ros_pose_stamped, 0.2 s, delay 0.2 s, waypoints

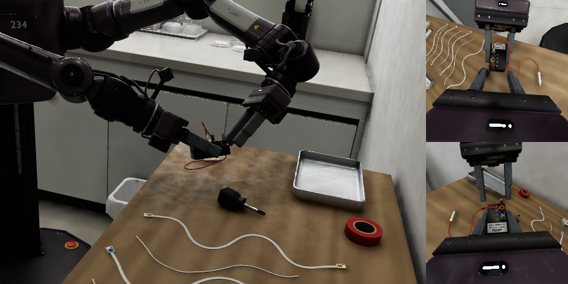R 617 326 80, 36 83 -42, 91 -20 37, 40. L 620 377 99, 14 -70 -70, -91 20 -37, 48. Camera 1337 -71 454, -80 45 -40, 44 89 10
right_pose: {position: {x: 0.6174, y: 0.3262, z: 0.0804}, orientation: {x: -0.589, y: -0.603, z: -0.502, w: 0.195}}
right_gripper: {position: 0.0397}
left_pose: {position: {x: 0.6204, y: 0.3765, z: 0.0994}, orientation: {x: 0.525, y: -0.759, z: 0.354, w: 0.154}}
left_gripper: {position: 0.0477}

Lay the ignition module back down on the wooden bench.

right_pose: {position: {x: 0.6172, y: 0.3260, z: 0.0806}, orientation: {x: -0.588, y: -0.603, z: -0.501, w: 0.197}}
right_gripper: {position: 0.0300}
left_pose: {position: {x: 0.6193, y: 0.3627, z: 0.0956}, orientation: {x: 0.525, y: -0.759, z: 0.353, w: 0.154}}
